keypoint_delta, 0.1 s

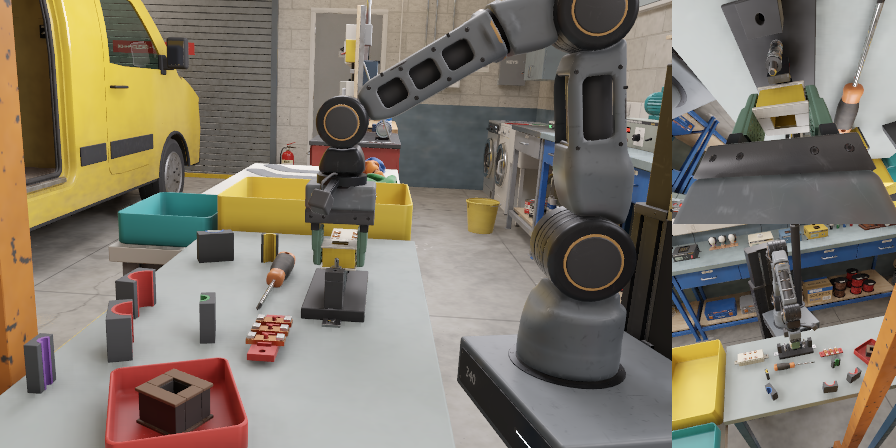R 14 232 820, 1 100 0, -100 1 8, 49. Base. Camera 298, 1 22 97, 100 -4 0

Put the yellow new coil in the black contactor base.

R500507500492500501508500499 B500500500
